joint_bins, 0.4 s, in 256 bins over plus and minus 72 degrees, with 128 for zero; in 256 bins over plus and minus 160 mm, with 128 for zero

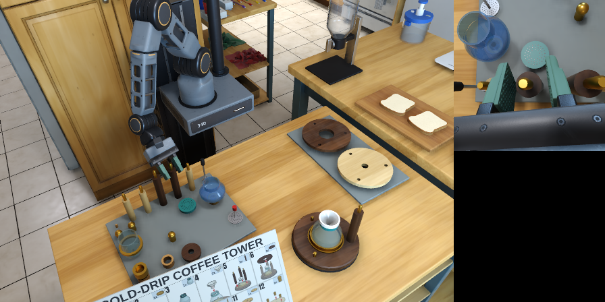R joints 55 28 130 97 44 29, 398 -258 996, 76 11 -64, 14 -99 0, 39. Torso joints 592. Base. Camera 1201 -455 1837, -65 32 -69, 50 86 -7

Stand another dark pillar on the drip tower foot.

128 128 128 128 128 128 0 128 128 128 128
